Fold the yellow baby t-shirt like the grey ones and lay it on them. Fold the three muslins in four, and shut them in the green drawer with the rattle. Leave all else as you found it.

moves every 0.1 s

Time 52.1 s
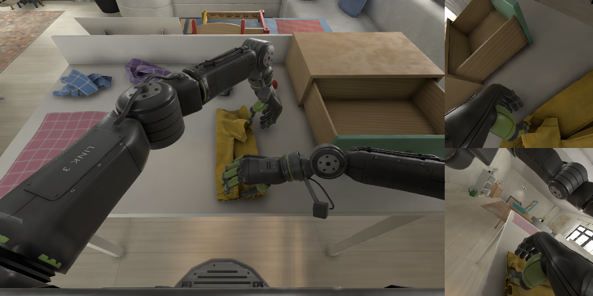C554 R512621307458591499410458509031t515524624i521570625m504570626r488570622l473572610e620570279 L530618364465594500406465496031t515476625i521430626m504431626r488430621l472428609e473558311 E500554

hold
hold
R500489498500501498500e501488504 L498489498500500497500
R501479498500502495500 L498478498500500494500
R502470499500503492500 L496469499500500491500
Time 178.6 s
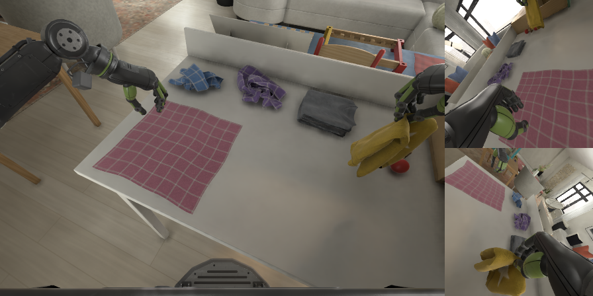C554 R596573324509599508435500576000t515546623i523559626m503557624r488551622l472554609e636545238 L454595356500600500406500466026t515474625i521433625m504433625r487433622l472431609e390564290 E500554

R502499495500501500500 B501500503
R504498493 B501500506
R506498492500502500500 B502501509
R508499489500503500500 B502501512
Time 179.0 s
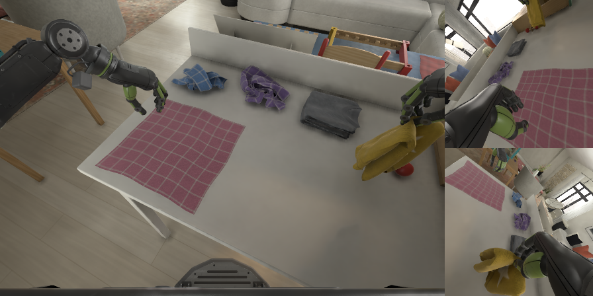C554 R598573322509599508437500578000t515546623i523559626m503557624r488551622l472554609e636545234 L454595356500600500406500466026t515474625i521433625m504433625r487433622l472431609e390564290 E500554

R509499487500503500500 B503501515
R510499485500503500500 B503500517
R512499483500504500500 B503500518
R513499481500504499500 B503501520
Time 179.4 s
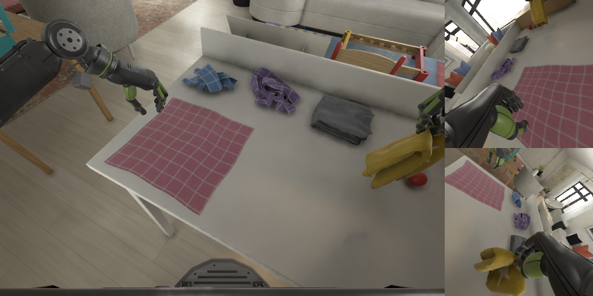C554 R603573315510599507442500581000t515546623i523559626m503557624r488551622l472554609e635544225 L454595356500600500406500466026t515474625i521433625m504433625r487433622l472431609e390564290 E500554

R513498479500504499500 B504501521
R512498479500504500500 B504501522
R513499479500505500500 B504501523
R513499478500505500500 B504501523
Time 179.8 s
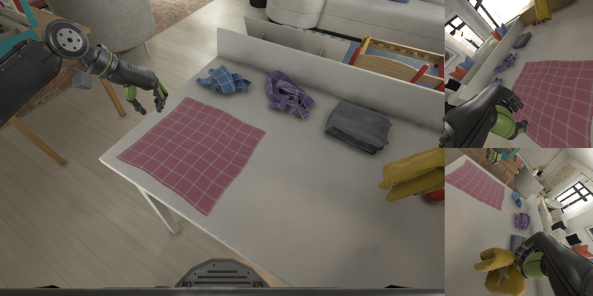C554 R609573306511599507447500585000t515546623i523559626m503557624r488551622l472554609e633543213 L454595356500600500406500466026t515474625i521433625m504433625r487433622l472431609e390564291 E500554

R512498477499504500500 B504501523
R512498478499504500500e492504478 B504501522
R511499479500504500500 B504501521
R510499481500504500500 B504501520
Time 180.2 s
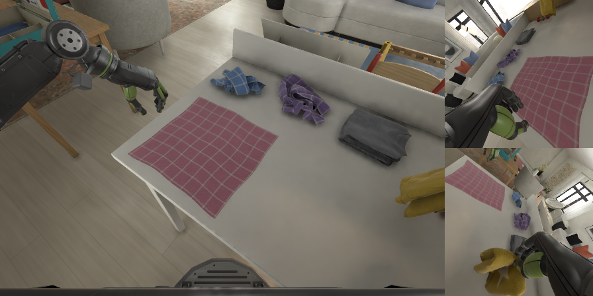C554 R615573297511599506453500588000t515546623i523559626m503557624r488551622l472554609e629544203 L454595356500600500406500466026t515474625i521433625m504433625r487433622l472431609e390564291 E500554

R509499482500504500500 B503501518
R507499484500503499500 B503501516
R506498486500502499500 B502500513
R505498488500502500500 B502500511
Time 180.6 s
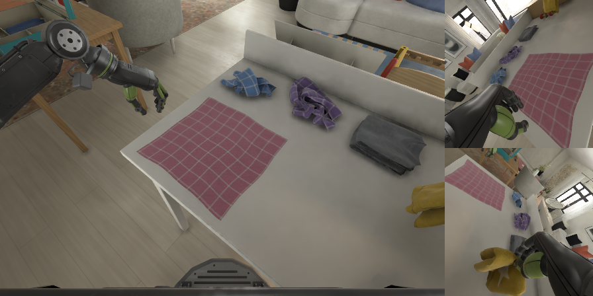C554 R618573291512599505457500590000t515546623i523559626m503557624r488551622l472554609e625545197 L454595356500600500406500466026t515474625i521433625m504433625r487433622l472431609e390564290 E500554

R504499491 B501500509
R502500494499501500500 B501500506
R500499497
hold
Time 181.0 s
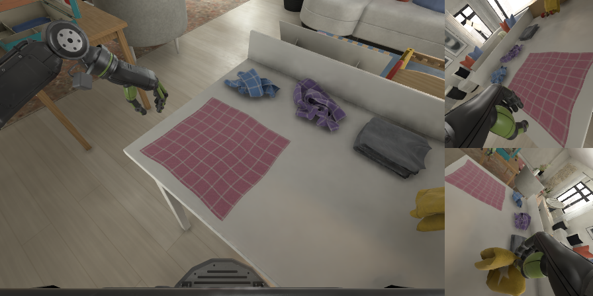C554 R619573289511599504458501591000t515546623i523559626m503557624r488551622l472554609e623545195 L454595356500600500406500466026t515474625i521433625m504433625r487433622l472431609e390564290 E500554

hold
hold
hold
hold
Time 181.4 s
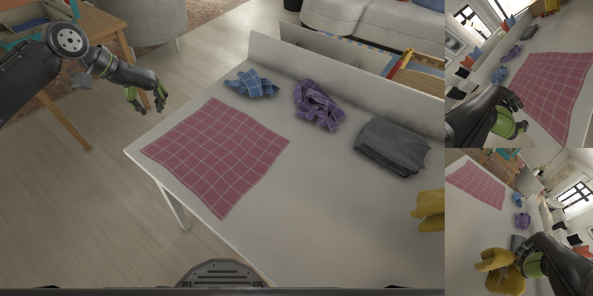C554 R619573289511599504458501591000t515546623i523559626m503557624r488551622l472554609e623545195 L454595356500600500406500466026t515474625i521433625m504433625r487433622l472431609e390564290 E500554

hold
hold
R500499500
R502499504500498500500
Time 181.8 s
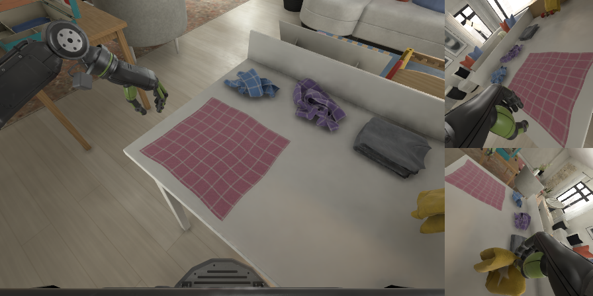C554 R619573289511599505458501591000t515546623i523559626m503557624r488551622l472554609e624545195 L454595356500600500406500466026t515474625i521433625m504433625r487433622l472431609e390564290 E500554

R505498509500495500500
R509498514500492500500
R513498518500491500500
R514498520500490500500
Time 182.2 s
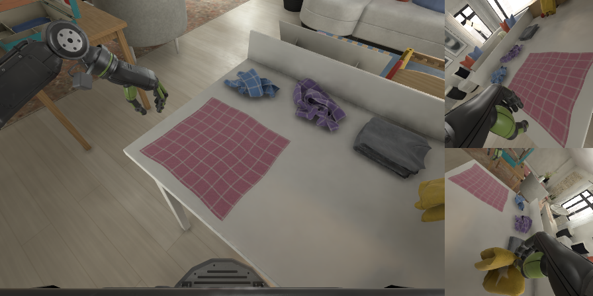C554 R624572296510599506447501585000t515546623i523559626m503557624r488551622l472554609e628545202 L454595356500600500406500466026t515474625i521433625m504433625r487433622l472431609e390564290 E500554

R514498521500490500500
R513498521500490500500
R512498521501490500500
R513498520501490499500t506538475
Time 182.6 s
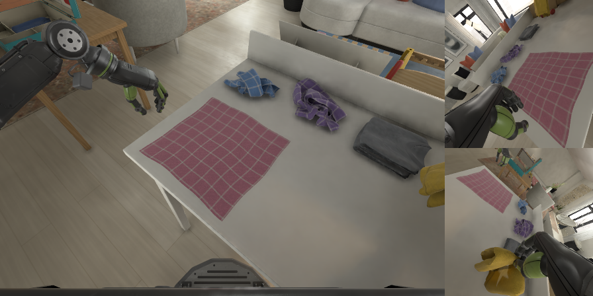C554 R630572306509599508435500576000t515547623i523559626m503557624r488551622l472554609e632545214 L454595356500600500406500466026t515474625i521433625m504433625r487433622l472431609e390564290 E500554

R513499520500490499500
R512499520500490500500
R512499520500491500500
R512499521500492499500
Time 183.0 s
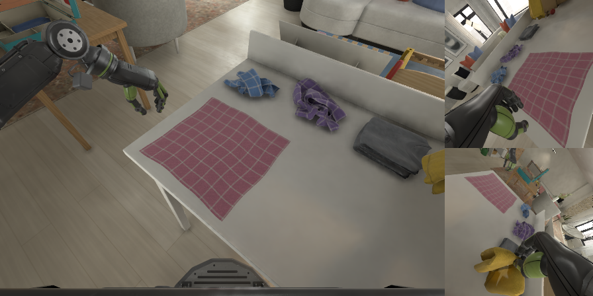C554 R636572315508599509425500566000t515547623i523559626m503557624r488551622l472554609e635545227 L454595356500600500406500466026t515474625i521433625m504433625r487433622l472431609e389564290 E500554

R512500521500492499500
R512501520501492500500
R511501520501493500500
R511502521500493499500
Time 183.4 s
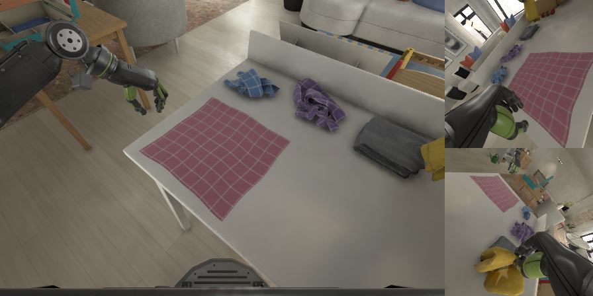C554 R641573324507599510418500557000t515547623i523559626m503557624r488551622l472554609e636546240 L454595356500600500406500466026t515474625i521433625m504433625r487433622l472431609e389564290 E500554

R511502520500493499500
R508501517500494500500
R505501511500496500500
R502500505500498499500
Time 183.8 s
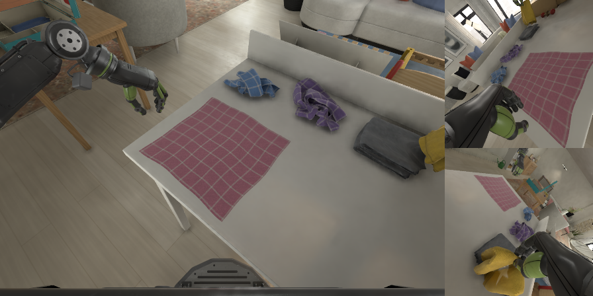C554 R645575331506599510413500550000t515547623i523559626m503557624r488551622l472554609e635546252 L454595356500600500406500466026t515474625i521433625m504433625r487433622l472431609e389564289 E500554

R500498500500499499500
hold
hold
R499499499
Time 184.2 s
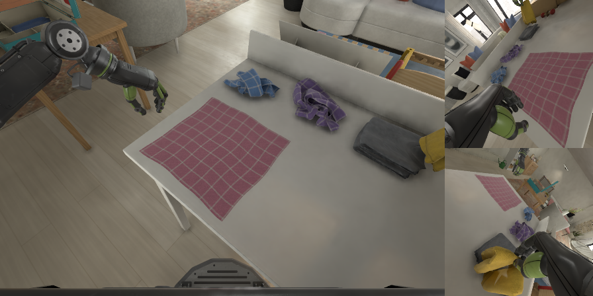C554 R645575331506599511413500550000t515547623i523559626m503557624r488551622l472554609e634546254 L454595356500600500406500466026t515474625i521433625m504433625r487433622l472431609e389564290 E500554

hold
R498499499
R497498499
R497498499
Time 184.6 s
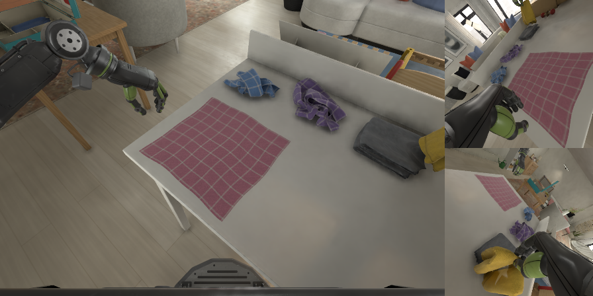C554 R645575331506599510413500550000t515547623i523559626m503557624r488551622l472554609e634546253 L454595356500600500406500466026t515474625i521433625m504433625r487433622l472431609e389564290 E500554

hold
hold
hold
hold
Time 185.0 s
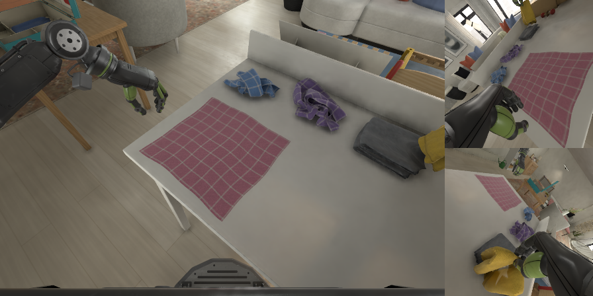C554 R645575331506599511413500550000t515547623i523559626m503557624r488551622l472554609e634546253 L454595356500600500406500466026t515474625i521433625m504433625r487433622l472431609e389564290 E500554

hold
hold
hold
hold
hold
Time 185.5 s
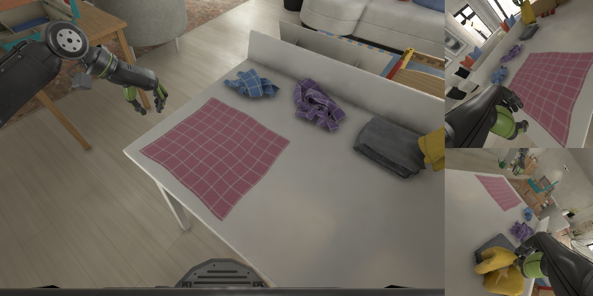C554 R645575331506599511413500550000t515547623i523559626m503557624r488551622l472554609e634546253 L454595356500600500406500466026t515474625i521433625m504433625r487433622l472431609e389564290 E500554

R497501501499500499500
R495505503498500498500
R493508505498500497500
R491510506497500496500
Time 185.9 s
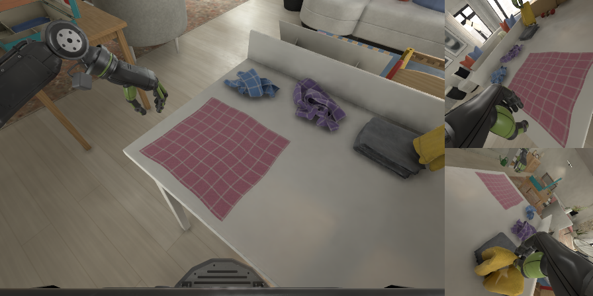C554 R643577333509599508413504550000t515547623i523559626m503557624r488551622l472554609e634547254 L454595356500600500406500466026t515474625i521433625m504433625r487433622l472431609e389564290 E500554

R489510507496500495500
R488509508496500495500
R488507509496500495500
R487506509496500495500
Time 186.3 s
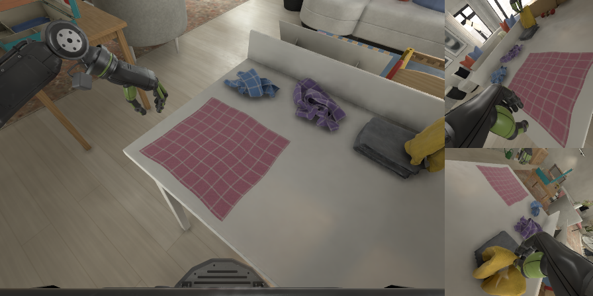C554 R639582337517599501414514549000t515547623i523559626m503557624r488551622l472554609e633547258 L454595356500600500406500466026t515474625i521433625m504433625r487433622l472431609e389564289 E500554

R486506509496500494500
R486507509496500494500i496472487
R486507509496499495500
R487507509496500495500l500499500e496498515
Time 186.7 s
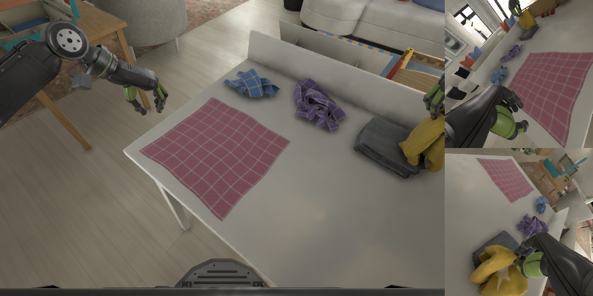C554 R634586341525597495415524547000t515547623i523559627m503557624r488551622l472554609e632548263 L454595356500600500406500466026t515474625i521433625m504433625r487433622l472431609e389564289 E500554

R487508509495500494500e496498515
R487508508495500494500
R488509508495500494500
R488509508495500494500
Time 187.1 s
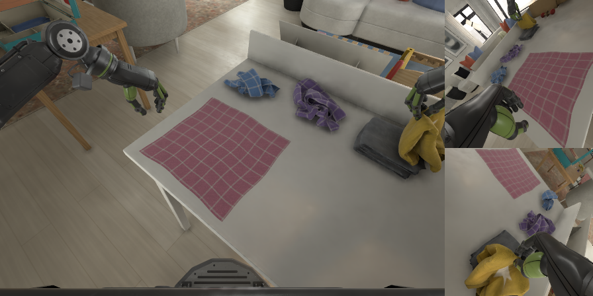C554 R629590345533593487418535545000t515547623i523559626m503557624r488551622l472553609e629548269 L454595356500600500406500466026t515474625i521433625m504433625r487433622l472431609e389564289 E500554

R488510508495500493500
R488509507496500494500
R490508505496500495500
R493505503497500496500
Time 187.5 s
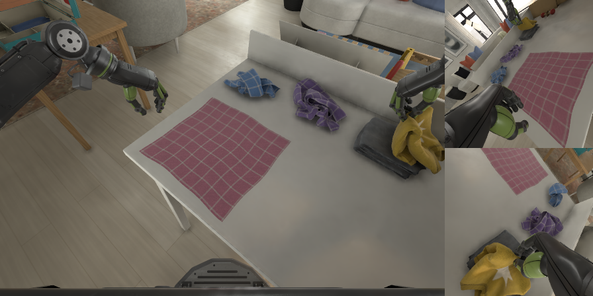C554 R625594348541589481422545543000t515547623i523559626m503557624r488551622l472553609e626549276 L454595356500600500406500466026t515474625i521433625m504433625r487433622l472431609e389564289 E500554

R496502501
hold
hold
hold
hold
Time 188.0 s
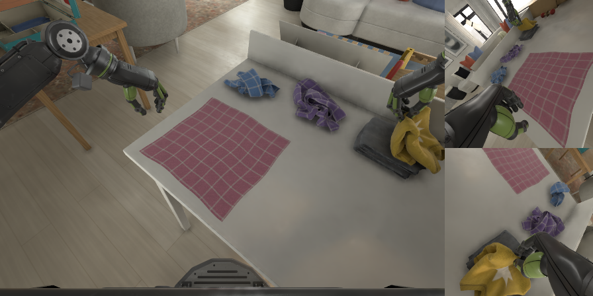C554 R625595348542589481422546543000t515547623i523559626m503557624r488551622l472553609e626549277 L454595356500600500406500466026t515474625i521433625m504433625r487433622l472431609e389564289 E500554

R498501501499500499500
R495504503499500497500
R492507504498501496500
R490509505498502495500
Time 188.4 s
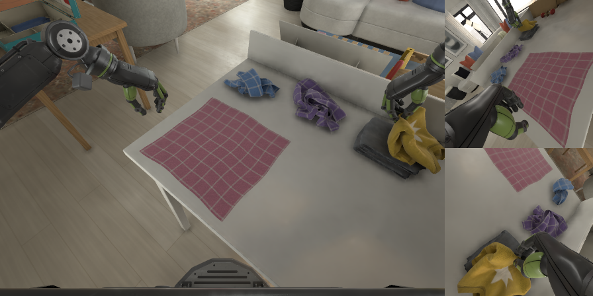C554 R623597349545587479424549542000t515547623i523559626m503557624r488551622l472553609e625549279 L454595356500600500406500466026t515474625i521433625m504433625r487433622l472431609e389564289 E500554

R490510506497502495500
R491511506497502495500
R491511505498502494500
R491511504498501494500
